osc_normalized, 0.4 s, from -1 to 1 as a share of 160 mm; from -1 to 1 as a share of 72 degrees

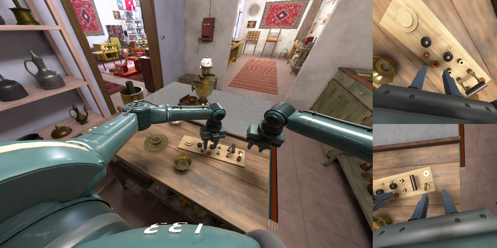R 560 -37 144, 25 4 -97, 15 -99 0, 33. L 538 150 68, 0 0 -100, 64 -77 0, 40. Base. Head 30 38. Camera 104 43 551, 68 39 -62, 49 -87 0

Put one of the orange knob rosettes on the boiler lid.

[0.000, 0.000, 0.000, 0.000, 0.000, 0.000, 0.39, 0.005, -0.007, -0.101, -0.005, 0.001, -0.003, 0.28, 0.000, 0.000, 0.000, 0.000, 0.000]
